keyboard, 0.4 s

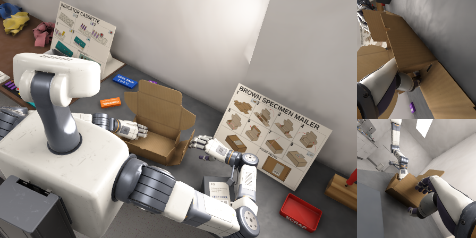R 145 1048 793, -62 66 43, -64 -74 22, 59, tips 15 12 124, 20 86 125, 4 86 125, -13 85 121, -27 87 109. L -146 1117 945, 9 70 70, -94 -16 28, 24, tips 15 -41 123, 22 -55 120, 4 -105 125, -13 -106 121, -28 -104 102. Base. Camera 1134, 5 73 68, 100 -6 0

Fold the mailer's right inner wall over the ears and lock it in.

R> a40 f7 w16 thumb -1 -8 0 index 1 1 0 L> x15
